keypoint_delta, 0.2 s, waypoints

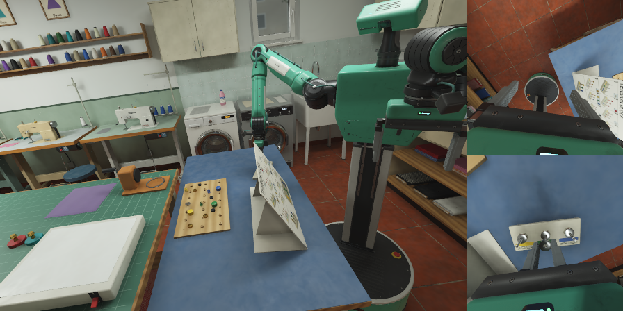R 85 596 1155, -1 100 0, 26 0 97, 24. L 341 258 417, 0 100 0, -86 0 50, 110. Base. Camera 1511, -5 44 90, 99 12 0

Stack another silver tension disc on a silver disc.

R501507501507500523494500476 L500500500500500500500500500 B500500500
